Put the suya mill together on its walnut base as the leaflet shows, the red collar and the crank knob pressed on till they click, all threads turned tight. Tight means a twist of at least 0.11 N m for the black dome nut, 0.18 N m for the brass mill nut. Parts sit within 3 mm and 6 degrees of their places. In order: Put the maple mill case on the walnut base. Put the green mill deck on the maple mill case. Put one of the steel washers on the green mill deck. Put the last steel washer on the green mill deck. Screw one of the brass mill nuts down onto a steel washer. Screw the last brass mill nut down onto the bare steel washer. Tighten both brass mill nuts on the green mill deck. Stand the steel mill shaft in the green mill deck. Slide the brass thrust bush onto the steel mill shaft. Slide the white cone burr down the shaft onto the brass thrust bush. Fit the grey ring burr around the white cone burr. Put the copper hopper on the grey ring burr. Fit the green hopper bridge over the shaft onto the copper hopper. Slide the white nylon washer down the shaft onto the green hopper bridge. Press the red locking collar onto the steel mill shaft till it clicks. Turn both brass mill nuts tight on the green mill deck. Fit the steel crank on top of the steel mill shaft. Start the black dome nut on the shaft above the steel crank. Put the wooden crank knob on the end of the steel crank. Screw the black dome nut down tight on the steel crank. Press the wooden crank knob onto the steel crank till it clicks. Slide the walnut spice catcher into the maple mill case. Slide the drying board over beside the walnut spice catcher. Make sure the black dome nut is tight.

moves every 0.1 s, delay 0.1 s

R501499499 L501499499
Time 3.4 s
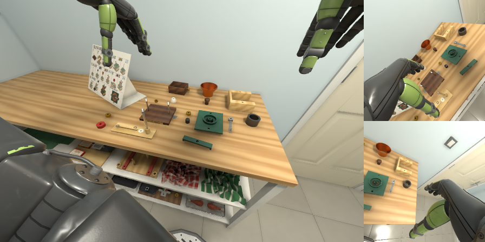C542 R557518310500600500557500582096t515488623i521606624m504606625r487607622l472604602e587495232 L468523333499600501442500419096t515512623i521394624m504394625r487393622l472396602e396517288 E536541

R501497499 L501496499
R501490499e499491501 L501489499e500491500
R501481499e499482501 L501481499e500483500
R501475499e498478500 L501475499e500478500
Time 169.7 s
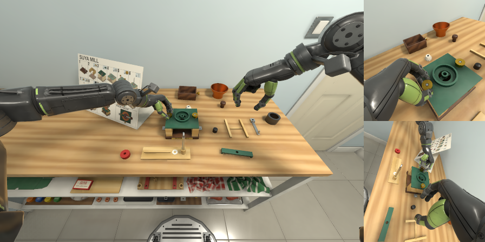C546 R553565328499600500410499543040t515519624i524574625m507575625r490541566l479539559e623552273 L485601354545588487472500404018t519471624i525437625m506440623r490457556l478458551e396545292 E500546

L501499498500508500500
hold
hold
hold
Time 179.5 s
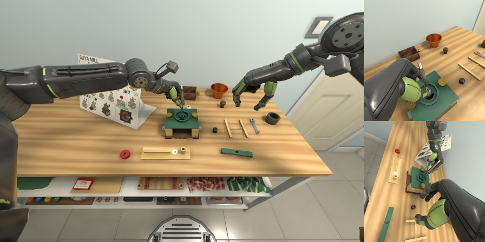C546 R553565328499600500410499543040t515519624i524574625m507575625r490541566l479539559e623552273 L500586354545588487475499403000t515463624i517443625m507455563r490457556l478458551e405537297 E500546

L499509498e501501501
hold
hold
hold
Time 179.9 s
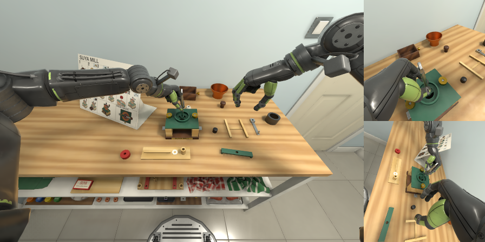C546 R553565328499600500410499543040t515519624i524574625m507575625r490541566l479539559e623552273 L500589354545588488475499403000t515463624i517443625m507455563r490457556l478458551e406538298 E500546

L499500501496499502500t503489496
L500501503492500504500
L501502504490500504500
L501503503490500503500
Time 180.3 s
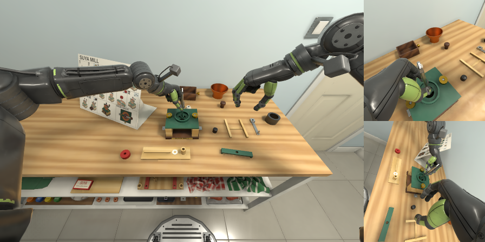C546 R553565328499600500410499543040t515519624i524574625m507575625r490541566l479539559e623552273 L500590355542589481475491404000t515463624i517443625m507455563r490457556l478458551e408538299 E500546

L501502501
L499501500
L498500499500500500500
L499500500
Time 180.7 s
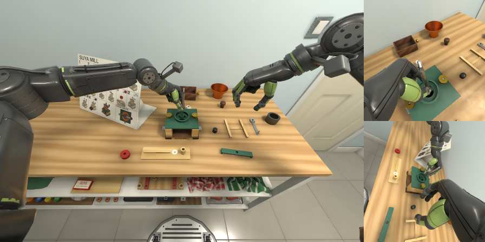C546 R553565328499600500410499543040t515519624i524574625m507575625r490541566l479539559e623552273 L500591356540588475476484404000t516463624i517443625m507455563r490457556l478458551e411539301 E500546

L500500501
L500499501
L500499501
hold
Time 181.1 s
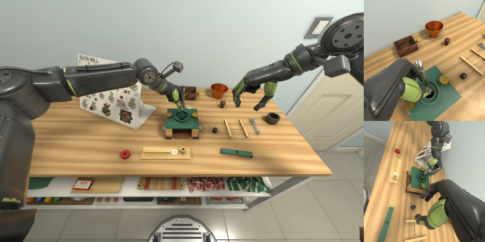C546 R553565328499600500410499543040t515519624i524574625m507575625r490541566l479539559e623552273 L501592356540588475476483404000t516463624i517443625m507455563r490457556l478458551e412539301 E500546

L498499497505500499500
L497499493509500498500
L496499491511500497500
L497499492510500497500
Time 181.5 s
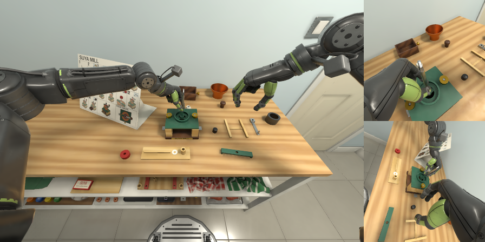C546 R553565328499600500410499543040t515519624i524574625m507575625r490541566l479539559e623552273 L500592355542589482475492403000t516463624i517443625m507455563r490457556l478458551e410539300 E500546

L498500495506500498500
hold
L500499499
hold
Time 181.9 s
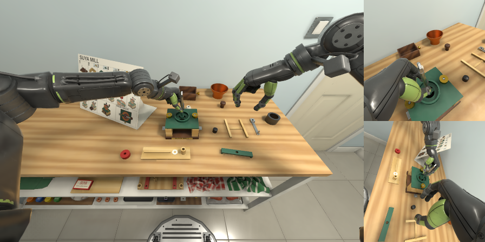C546 R553565328499600500410499543040t515519624i524574625m507575625r490541566l479539559e623552273 L500592354544589489475500403000t516463624i517443625m507455563r490457556l478458551e406539298 E500546

hold
hold
hold
L499500498
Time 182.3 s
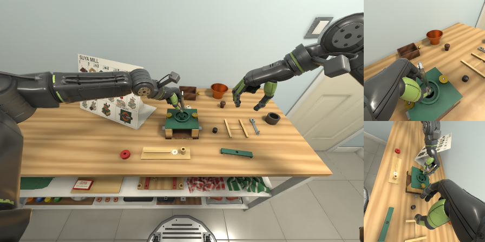C546 R553565328499600500410499543040t515519624i524574625m507575625r490541566l479539559e623552273 L500592354544589489475500403000t516463624i517443625m507455563r490457556l478458551e406539298 E500546

L499501498
L499503498e501498500
L499504499
L499504499
